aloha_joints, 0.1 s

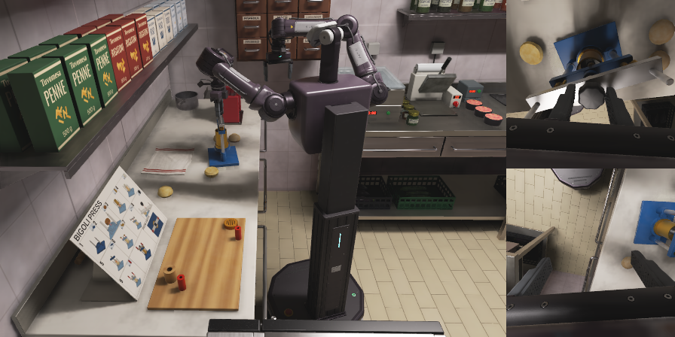R joints 150 -9 -118 73 -77 67 164, 439 74 430, 0 0 -100, 0 100 0, 110. L joints -34 134 30 96 -74 34 4, 491 365 268, 0 0 -100, 86 -51 0, 41. Torso joints 828. Base. Camera -1238 679 973, 83 -23 -51, -28 -96 -2
[-0.590, 2.335, 0.529, 1.674, -1.284, 0.585, 0.075, 0.37, 2.610, -0.162, -2.057, 1.265, -1.343, 1.164, 2.865, 1.00, 0.828, 0.000, 0.000, 0.000]

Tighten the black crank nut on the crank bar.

[-0.596, 2.333, 0.534, 1.670, -1.285, 0.584, 0.508, 0.38, 2.607, -0.160, -2.055, 1.268, -1.343, 1.160, 2.867, 1.00, 0.829, 0.000, 0.000, 0.000]
